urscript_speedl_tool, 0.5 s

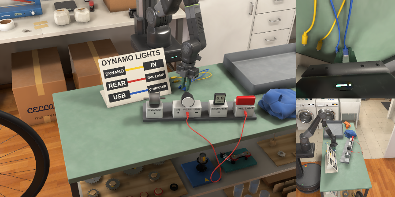R 187 1028 1525, -6 99 -9, 80 0 -60, 17. Base. Camera 1041, -1 59 81, 100 1 0

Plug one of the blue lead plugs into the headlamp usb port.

speedl(in_tool([-0.003, -0.001, -0.015, 0.00, 0.00, 0.00]), a=5)
rq_move(219)
set_base([0.000, 0.000, 0.000])
